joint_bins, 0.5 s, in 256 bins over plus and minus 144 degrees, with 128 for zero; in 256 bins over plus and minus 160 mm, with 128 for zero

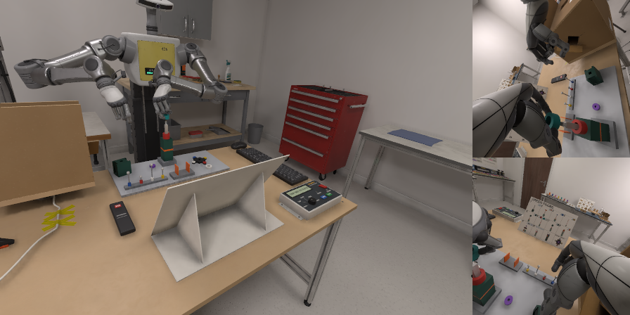R joints 24 68 -29 128 49 -66 62, 586 -303 253, 0 26 -97, 100 0 0, 22, tips 15 24 122, 17 77 123, 7 47 80, -11 43 71. L joints 60 12 -66 110 22 -95 41, 564 -130 248, 24 24 -94, -71 71 0, 14, tips 16 -30 122, 18 -72 123, 7 -48 67, -12 -47 60. Torso joints 720. Base. Camera 1585 -526 557, -70 58 -42, 60 80 10

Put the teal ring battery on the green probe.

128 128 128 128 128 128 128 55 128 128 128 128 128 128 128 128 128 128 128 128 127 128 127 128 127 129 128 0 128 128 128 128 128 128 128 128 128 128 128 128 128 128 128 128
